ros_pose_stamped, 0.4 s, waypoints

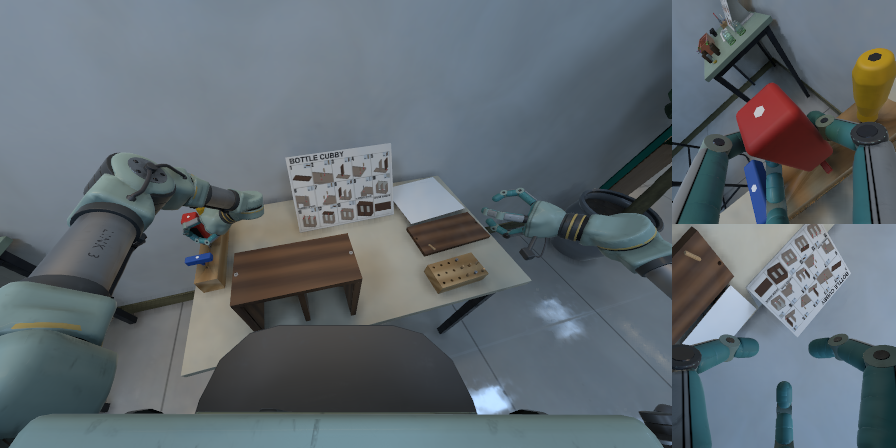R 537 -420 288, 70 60 -39, 25 31 92, 56, tips 0 -36 137, 30 18 137, -31 18 137. L 557 456 173, -2 88 -47, 100 0 -6, 32, tips 0 35 146, 5 -18 139, -6 -17 140. Base. Head 0 49. Camera 105 -1 729, 66 0 -76, 0 -100 0
right_pose: {position: {x: 0.5375, y: -0.4204, z: 0.2885}, orientation: {x: 0.322, y: 0.770, z: 0.493, w: 0.247}}
right_gripper: {position: 0.0557}
right_thumb: {thumb_x: 0.0000, thumb_y: -0.0364, thumb_z: 0.1371}
right_index: {index_x: 0.0304, index_y: 0.0184, index_z: 0.1369}
right_middle: {middle_x: -0.0308, middle_y: 0.0181, middle_z: 0.1371}
left_pose: {position: {x: 0.5567, y: 0.4555, z: 0.1731}, orientation: {x: -0.617, y: -0.595, z: -0.347, w: 0.380}}
left_gripper: {position: 0.0318}
left_thumb: {thumb_x: 0.0000, thumb_y: 0.0349, thumb_z: 0.1465}
left_index: {index_x: 0.0051, index_y: -0.0177, index_z: 0.1391}
left_middle: {middle_x: -0.0059, middle_y: -0.0174, middle_z: 0.1401}
base: {forward: 0.0000, left: 0.0000, turn_left: 0.000}
head: {pan: 0.001, tilt: 0.851}

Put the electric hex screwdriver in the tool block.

right_pose: {position: {x: 0.5372, y: -0.4204, z: 0.2885}, orientation: {x: 0.322, y: 0.770, z: 0.493, w: 0.247}}
right_gripper: {position: 0.0560}
right_thumb: {thumb_x: 0.0000, thumb_y: -0.0364, thumb_z: 0.1372}
right_index: {index_x: 0.0307, index_y: 0.0184, index_z: 0.1370}
right_middle: {middle_x: -0.0309, middle_y: 0.0187, middle_z: 0.1374}
left_pose: {position: {x: 0.5560, y: 0.4554, z: 0.1729}, orientation: {x: -0.617, y: -0.595, z: -0.347, w: 0.379}}
left_gripper: {position: 0.0312}
left_thumb: {thumb_x: 0.0000, thumb_y: 0.0366, thumb_z: 0.1465}
left_index: {index_x: 0.0065, index_y: -0.0185, index_z: 0.1391}
left_middle: {middle_x: -0.0075, middle_y: -0.0181, middle_z: 0.1402}
base: {forward: 0.0000, left: 0.0000, turn_left: -0.001}
